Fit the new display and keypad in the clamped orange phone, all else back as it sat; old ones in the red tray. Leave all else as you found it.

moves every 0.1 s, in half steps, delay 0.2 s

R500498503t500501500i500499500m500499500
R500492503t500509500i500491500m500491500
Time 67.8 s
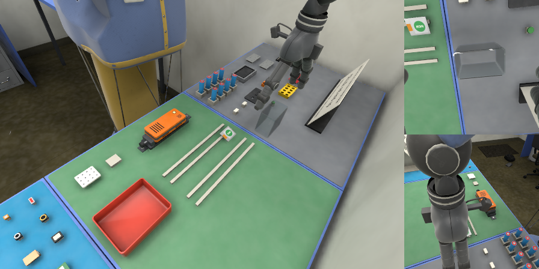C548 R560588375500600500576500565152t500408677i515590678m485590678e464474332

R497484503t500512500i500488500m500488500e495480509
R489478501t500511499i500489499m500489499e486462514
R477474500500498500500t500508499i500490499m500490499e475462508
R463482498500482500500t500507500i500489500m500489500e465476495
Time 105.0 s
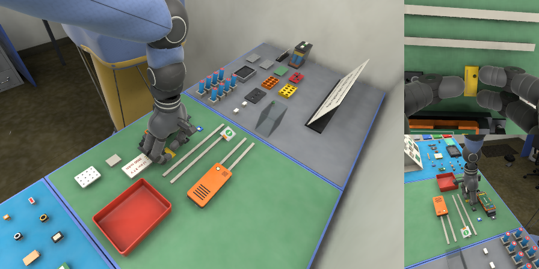C548 R482626345498600498435497424019t500478659i515519661m485519661e397491305

R500490503t500493501
R499480504
R498468512t500499499
R496462517500502500500t500500499
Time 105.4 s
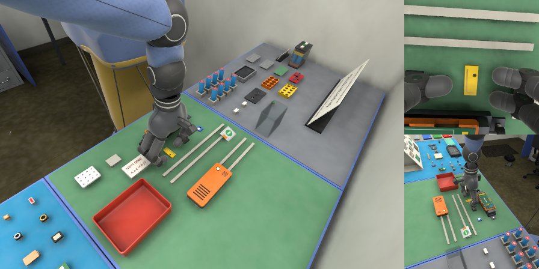C548 R482623346498600498435497424044t500466660i515532660m485532660e397490305

R496466520500516500500
R498476519499532502500
R498486519499544502500e504496501
R499490517500550500500e497498500
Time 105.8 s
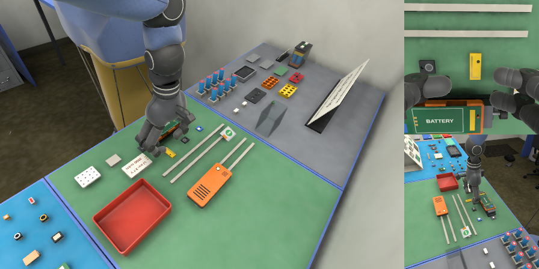C548 R481618349498600498426497433044t500466659i515533660m485533660e396487307

R496492517501552498500e494502501
R495492522500552500500
R496492525500552500500
R497492526500552500500
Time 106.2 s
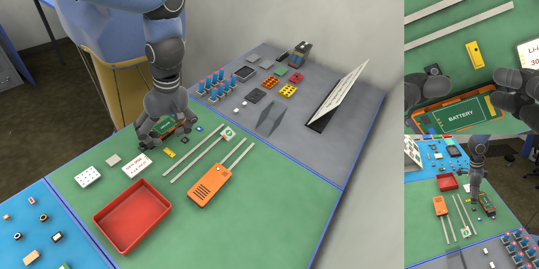C548 R480616353497600499406497466044t500466659i515533660m485533660e397486307

R494494526500552500500e498502499
R494494526500552500500e498500499
R496492527500552500500e497500497
R496492527500552500500e498502499
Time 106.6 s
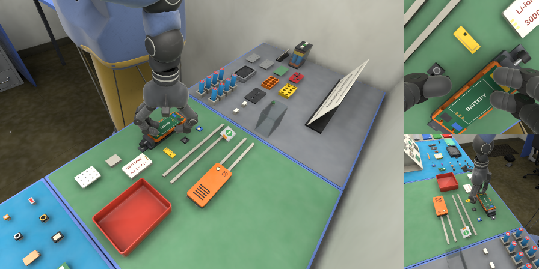C548 R479615358497600500401497511044t500466659i515533660m485533660e398485307

R494494526500552500500e497504497
R495496522501552498500e494506498
R496496517501550498500
R497500516502544501500
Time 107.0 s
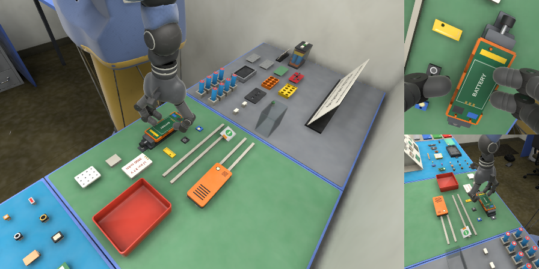C548 R478614363498600501411498545044t500466659i515533660m485533660e399485307

R497506516502530501500
R498512519500514500500
R499516514
R499514507500502500500
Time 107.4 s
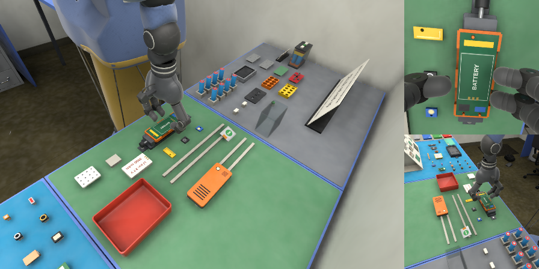C548 R478617366498600502424497564044t500466659i515533660m485533660e400487307

R500508503
hold
hold
hold
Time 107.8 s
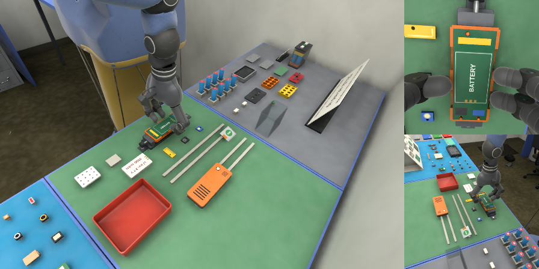C548 R478618367498600502424497565044t500466659i515533660m485533660e401489306

R500502503
R500508503498500499500
hold
hold
hold
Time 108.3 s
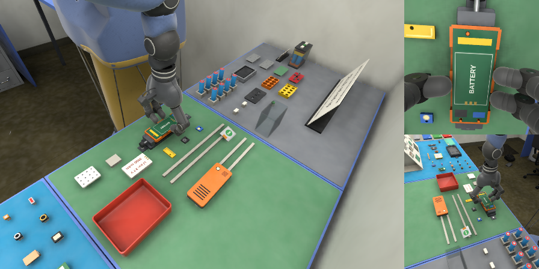C548 R478620367498600501424498565044t500466658i515533660m485533660e402489306

Rt500506500i500495500m500495500
hold
Ri500495500m500495500
Rt500499500i500499500m500499500
R499502502t500501499i500498499m500498499
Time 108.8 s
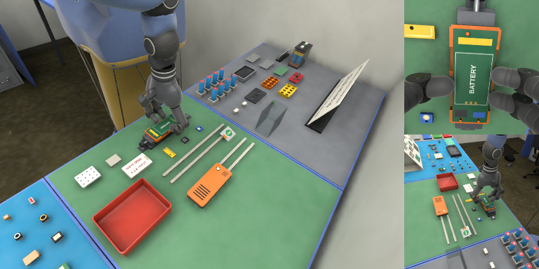C548 R478619367498600501424498565039t500469659i515530660m485530660e402489306

Rt500504498i500497498m500497498
Ri500496498m500496498
Rt500505498i500496499m500496499
R500498503
R500496503
R500492503e492496501
R500488503e490492502
R502484501e486490502
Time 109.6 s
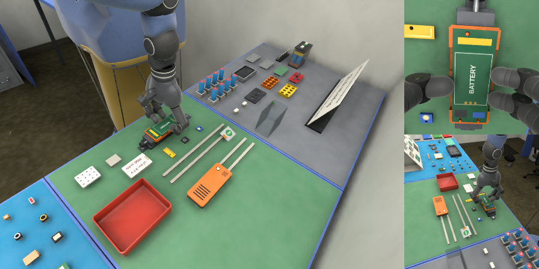C548 R477619367498600501424498565039t500469658i515530660m485530660e401489306

R503478500
R516478493
R538484482
R566494466
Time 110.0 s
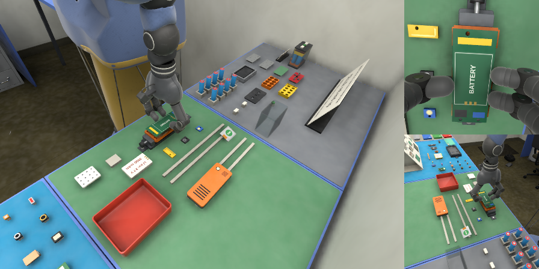C548 R480615365498600501424498565039t500469658i515530660m485530660e401486307

R593506452e551508500
R602518446498498499500e561512501
R591524450e557520500
R564528465e542524498
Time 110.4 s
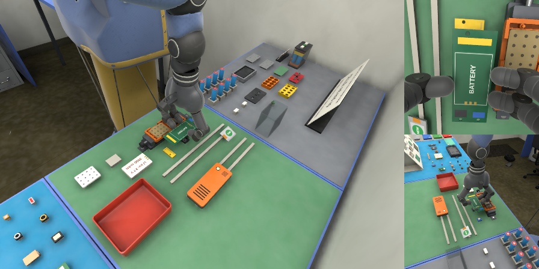C548 R497617355498600502424497565039t500469658i515530660m485530660e412487307

R535530482
R512528494
R502518501
R500510503
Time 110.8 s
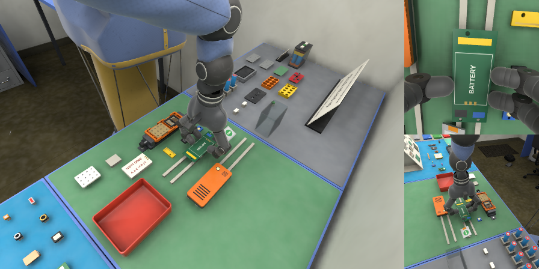C548 R506624349498600501424498564039t500469658i515530660m485530660e419492307

hold
hold
hold
Rt500502499i500498499m500498499
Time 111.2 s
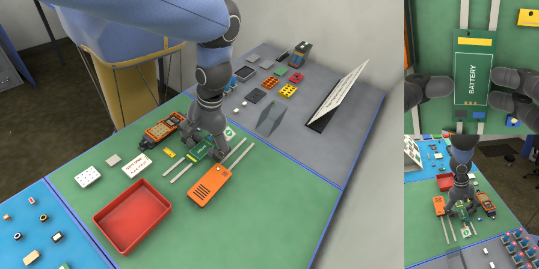C548 R506625349499600501424498564039t500469658i515530660m485530660e420493307

R500500503t500500501i500499500m500499500
Rt500498500i500502500m500502500
Rt500497500i500503500m500503500
Rt500495500i500505500m500505500
hold
Rt500498500
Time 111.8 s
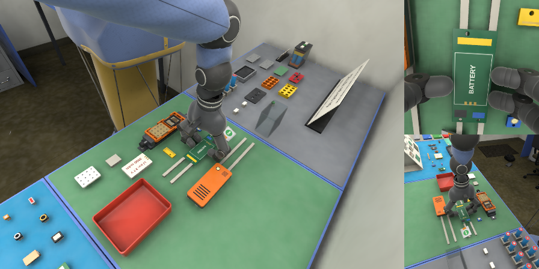C548 R507626350499600501424498564044t500466659i515533660m485533660e420493307

R500496503
R497488503
R496480505
R488472511499500502500
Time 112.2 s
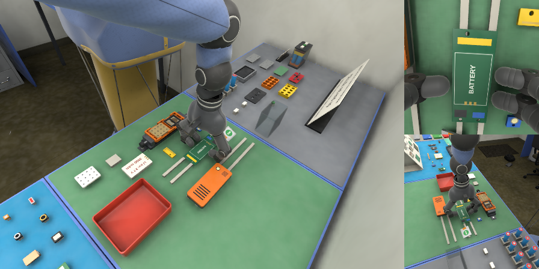C548 R506625350499600501424498564048t500464659i515535660m485535660e419492307

R476468524495498503500
R452468544489494507500e504464514
R429472563487490510500e515458520
R417476572487488513500e524458522
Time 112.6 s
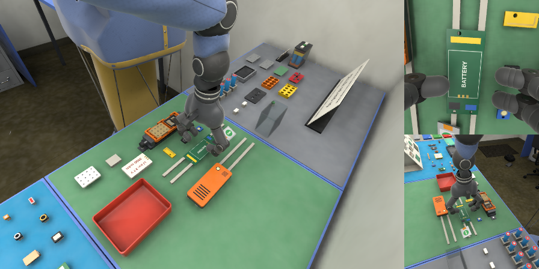C548 R502620353497600498423499564048t500464659i515535660m485535660e419487309

R419478568487490513500e532462524
R439490553488492511500
R458502536492494509500
R479510519
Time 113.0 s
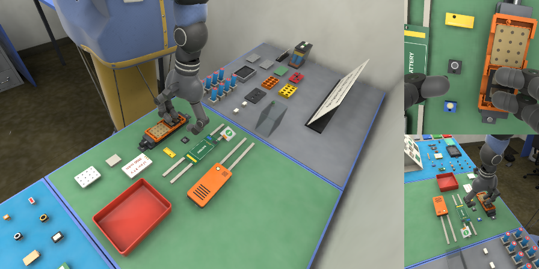C548 R485615367491599487418499557048t500464659i515535660m485535660e426478314

R492514509
R496510505
hold
R500496503
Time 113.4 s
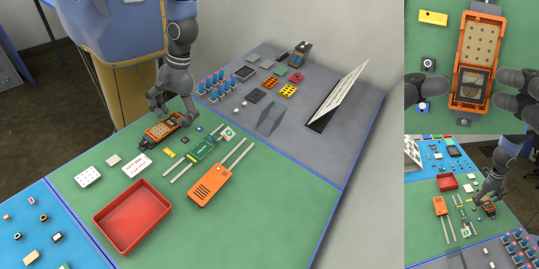C548 R481618370488598485417498556048t500464659i515535660m485535660e429480314

hold
R500498503t500504500i500496500m500496500
R502506501t500501501i500499500m500499500
R502512501t500503499i500497499m500497499
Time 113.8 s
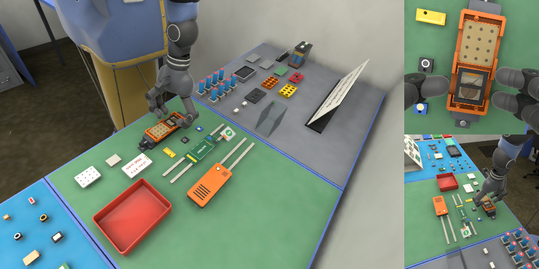C548 R481618370488598485417498556048t500464659i515535660m485535660e429480314

R502508501t500502500i500499500m500499500
Rt500504499i500498500m500498500
Rt500502500i500498500m500498500
Rt500502500i500499500m500499500
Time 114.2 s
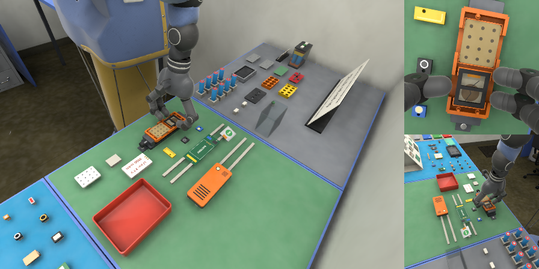C548 R481620370487598486417498556042t500467658i515532660m485532660e430481313

Rt500503500i500496500m500496500
Rt500504500i500490500m500490500
R499500502i500495500m500495500
Rt500503500i500495500m500495500
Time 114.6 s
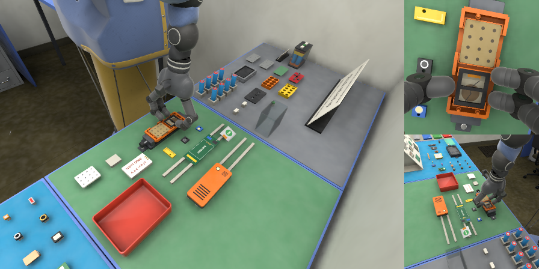C548 R481620370487598485417498556031t500472658i515525660m485526660e430481313

R500498503i500497500m500501500
Rt500498500i500499500m500499500
Rt500500499i500499500m500497499
Ri500499499
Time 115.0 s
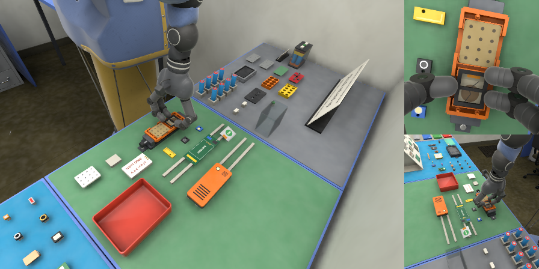C548 R481620370488598486417498556029t500472659i515522660m485526660e430481313

Rt500501499
Rt500503499i500497499m500495498
Rt500504499
Ri500497499m500494498
Rt500505499m500493498
R500494503i500498500e494494501
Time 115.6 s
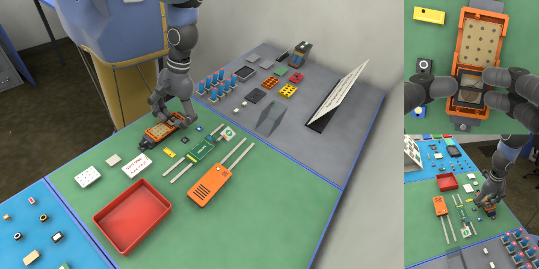C548 R481620370488598486417498556027t500473658i515519659m485526660e430481313

R500490503t500505498e494478508
R500482503i500498500m500492497e493460518
R502472501e488458518
R518466491e486470512
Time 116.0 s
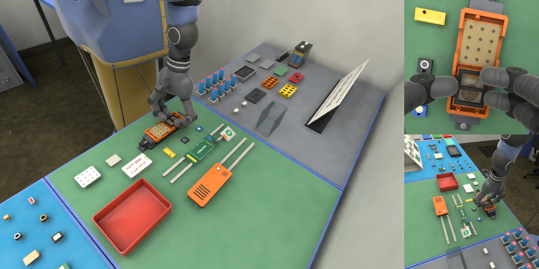C548 R481618370488598485417498556026t500474659i515518659m485526661e430476316

R539468477e491484505
R564482459e505496504
R585500443
R596510436497500500500
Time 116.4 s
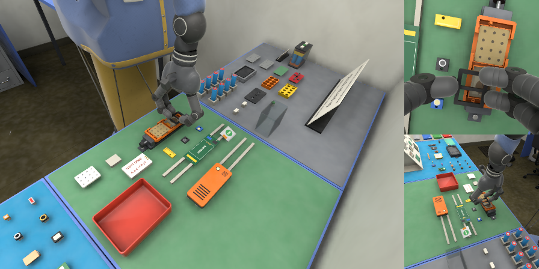C548 R489612364488598486417498556025t500474659i515517658m485526661e430471318

R598512435e546522504
R600512437e549522506
R597512437497498497500e548522508
R584516444495500496500e546524506
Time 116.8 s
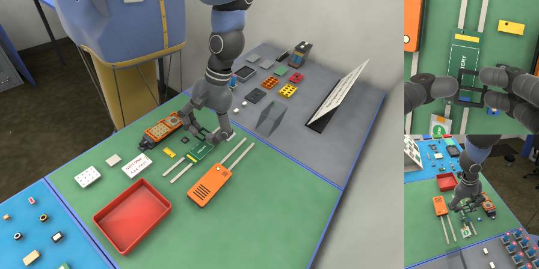C548 R513616347486598485417497556025t500474659i515517658m485526661e440475319

R565524457e543530504
R543528475e531528499
R520528491
R506522499
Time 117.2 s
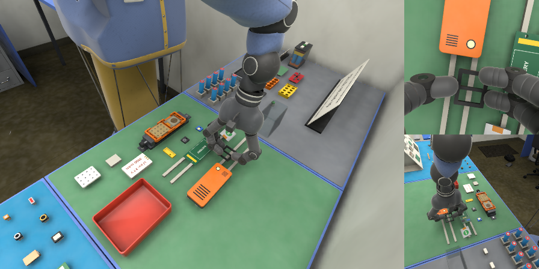C548 R525621338487598484417498556025t500474659i515517658m485526661e449480321

R500514503
R500506503
hold
hold
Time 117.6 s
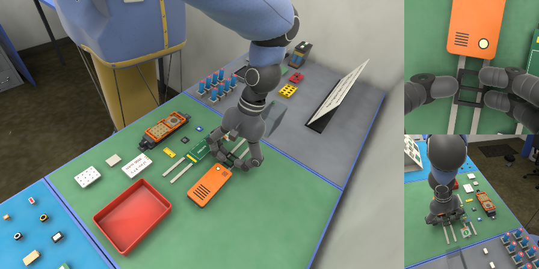C548 R525625338488598483417499556025t500474659i515517658m485526661e450483320

R499496504
Rt500502499m500496499
Rt500499500m500501500
Rt500498500i500502500m500502500
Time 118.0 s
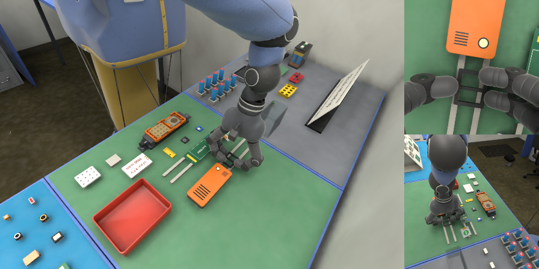C548 R525624339488598483417499556025t500473659i515517658m485526661e450483320

Rt500496500i500504500m500504500
R499496502t500497500i500509501
R499490502i500509501m500501499
R499482504
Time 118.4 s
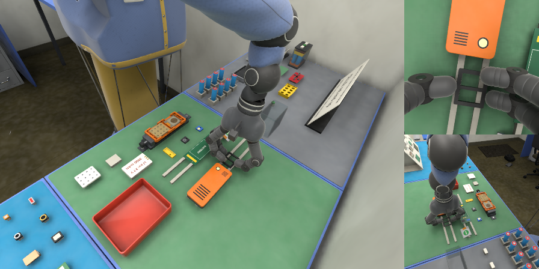C548 R525624338488598483417499556033t500470659i515522659m485529661e450483320

R492472509t500501500m500499499
R480466515t500501500i500502501
R454470532500498500500
R429480550500496503500e461478494
